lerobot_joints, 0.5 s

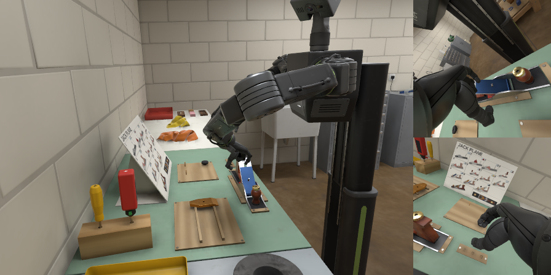R joints 53 101 -85 139 51 -24 59, 347 -280 1029, -3 37 -93, 100 8 0, 32, tips 12 17 104, 20 62 105, 5 62 106, -8 34 56, -18 34 49. L joints 87 40 -116 111 124 -52 -103, 341 69 978, 5 -20 -98, 84 54 -7, 38, tips 12 -5 95, 13 -74 96, 5 -37 62, -8 -34 56, -18 -32 50. Torso joints 843. Base. Camera 420 1017 1357, 4 -96 -27, -100 -3 -3
{"right_j1.pos": 52.9, "right_j2.pos": 101.4, "right_j3.pos": -85.0, "right_j4.pos": 138.7, "right_j5.pos": 50.7, "right_j6.pos": -24.0, "right_j7.pos": 59.4, "right_grip.pos": 40, "right_thumb_x.pos": 12.5, "right_thumb_y.pos": 16.7, "right_thumb_z.pos": 104.3, "right_index_x.pos": 19.8, "right_index_y.pos": 61.6, "right_index_z.pos": 105.3, "right_middle_x.pos": 5.1, "right_middle_y.pos": 61.7, "right_middle_z.pos": 105.6, "right_ring_x.pos": -8.4, "right_ring_y.pos": 34.2, "right_ring_z.pos": 55.5, "right_little_x.pos": -18.5, "right_little_y.pos": 33.7, "right_little_z.pos": 49.3, "left_j1.pos": 86.8, "left_j2.pos": 40.5, "left_j3.pos": -115.9, "left_j4.pos": 111.1, "left_j5.pos": 124.2, "left_j6.pos": -51.7, "left_j7.pos": -102.6, "left_grip.pos": 47, "left_thumb_x.pos": 12.3, "left_thumb_y.pos": -5.2, "left_thumb_z.pos": 95.3, "left_index_x.pos": 12.9, "left_index_y.pos": -74.0, "left_index_z.pos": 96.0, "left_middle_x.pos": 5.0, "left_middle_y.pos": -36.6, "left_middle_z.pos": 62.3, "left_ring_x.pos": -7.9, "left_ring_y.pos": -34.2, "left_ring_z.pos": 55.6, "left_little_x.pos": -18.2, "left_little_y.pos": -32.4, "left_little_z.pos": 49.5, "t1.pos": 842.9, "forward.pos": 0.0, "left.pos": 0.0, "turn_left.pos": 0.0}

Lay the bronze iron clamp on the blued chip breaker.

{"right_j1.pos": 52.9, "right_j2.pos": 101.6, "right_j3.pos": -84.7, "right_j4.pos": 138.9, "right_j5.pos": 51.3, "right_j6.pos": -24.1, "right_j7.pos": 59.0, "right_grip.pos": 41, "right_thumb_x.pos": 11.7, "right_thumb_y.pos": 16.4, "right_thumb_z.pos": 104.3, "right_index_x.pos": 19.8, "right_index_y.pos": 61.1, "right_index_z.pos": 105.3, "right_middle_x.pos": 5.0, "right_middle_y.pos": 61.6, "right_middle_z.pos": 105.5, "right_ring_x.pos": -8.4, "right_ring_y.pos": 34.2, "right_ring_z.pos": 55.6, "right_little_x.pos": -18.0, "right_little_y.pos": 33.4, "right_little_z.pos": 48.4, "left_j1.pos": 92.7, "left_j2.pos": 36.8, "left_j3.pos": -118.2, "left_j4.pos": 102.8, "left_j5.pos": 130.6, "left_j6.pos": -58.0, "left_j7.pos": -83.6, "left_grip.pos": 47, "left_thumb_x.pos": 12.0, "left_thumb_y.pos": -4.6, "left_thumb_z.pos": 95.4, "left_index_x.pos": 12.9, "left_index_y.pos": -73.9, "left_index_z.pos": 96.0, "left_middle_x.pos": 5.0, "left_middle_y.pos": -36.6, "left_middle_z.pos": 61.5, "left_ring_x.pos": -8.0, "left_ring_y.pos": -34.3, "left_ring_z.pos": 55.7, "left_little_x.pos": -17.7, "left_little_y.pos": -32.3, "left_little_z.pos": 48.7, "t1.pos": 841.2, "forward.pos": 0.0, "left.pos": 0.0, "turn_left.pos": 0.0}
